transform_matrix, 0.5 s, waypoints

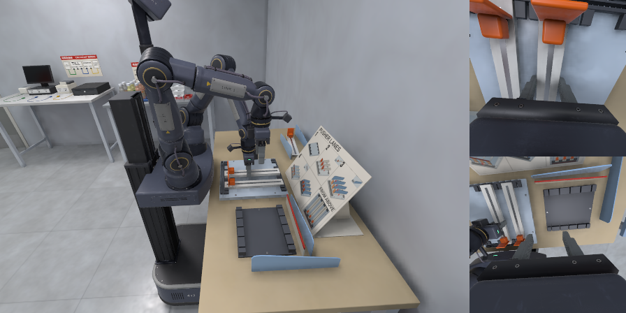R 380 -261 1092, 0 0 -100, 0 -100 0, 60. L 357 -24 863, 0 0 -100, -1 100 0, 43. Base. Camera 281 -960 1500, 1 86 -50, 100 -3 -4
right matrix: 1.000 0.004 -0.003 0.380 0.004 -1.000 0.000 -0.261 -0.003 0.000 -1.000 1.092; gripper: 0.060
left matrix: -1.000 -0.008 -0.002 0.357 -0.008 1.000 0.002 -0.024 0.002 0.002 -1.000 0.863; gripper: 0.043
base: 0.000 0.000 0.000

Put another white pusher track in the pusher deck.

right matrix: 1.000 0.004 -0.003 0.380 0.004 -1.000 -0.001 -0.261 -0.003 0.001 -1.000 1.092
left matrix: -1.000 -0.008 -0.001 0.357 -0.008 1.000 0.002 -0.024 0.001 0.002 -1.000 0.858; gripper: 0.031
